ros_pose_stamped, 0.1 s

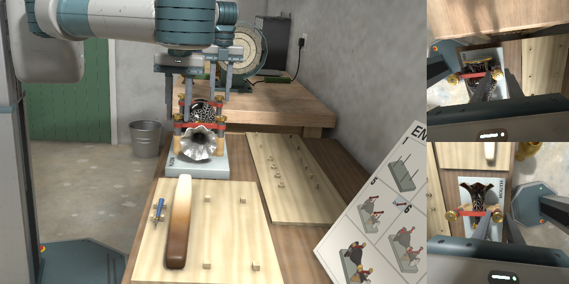R 384 -255 941, 0 0 -100, -93 36 0, 37. L 553 -80 952, 0 1 -100, 97 -22 0, 36. Base. Camera 180 -1302 1237, 27 91 -33, 96 -26 5
right_pose: {position: {x: 0.3835, y: -0.2551, z: 0.9413}, orientation: {x: 0.566, y: -0.825, z: -0.002, w: 0.001}}
right_gripper: {position: 0.0366}
left_pose: {position: {x: 0.5531, y: -0.0796, z: 0.9521}, orientation: {x: -0.782, y: -0.624, z: -0.001, w: 0.003}}
left_gripper: {position: 0.0365}
base: {forward: 0.0000, left: 0.0000, turn_left: 0.000}

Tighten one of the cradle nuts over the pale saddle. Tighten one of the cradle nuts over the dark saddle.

right_pose: {position: {x: 0.3838, y: -0.2549, z: 0.9418}, orientation: {x: 0.566, y: -0.825, z: -0.001, w: 0.001}}
left_pose: {position: {x: 0.5532, y: -0.0795, z: 0.9524}, orientation: {x: -0.782, y: -0.624, z: -0.001, w: 0.003}}
